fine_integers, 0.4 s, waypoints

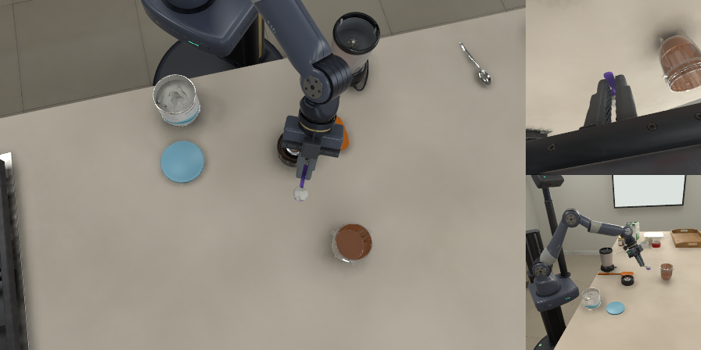R 385 537 1054, 47 17 -86, -35 94 0, 8. Camera 651 597 1943, -23 -14 -96, -53 85 0
38530,53652,105391,-4694,25790,1235,840

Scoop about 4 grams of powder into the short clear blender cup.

39747,62173,105403,-5928,25473,1610,0
